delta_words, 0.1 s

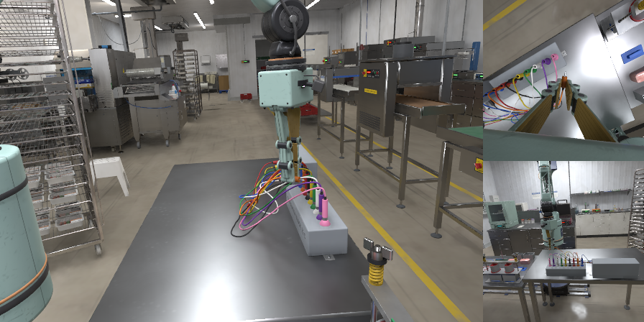R 103 258 786, 2 100 -1, -57 0 -82, 12. Base. Camera 473, -2 27 96, 100 6 0

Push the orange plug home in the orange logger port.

R left 16 up 1 away 53 ccw 3 tipleft 1 close 12 B500500500
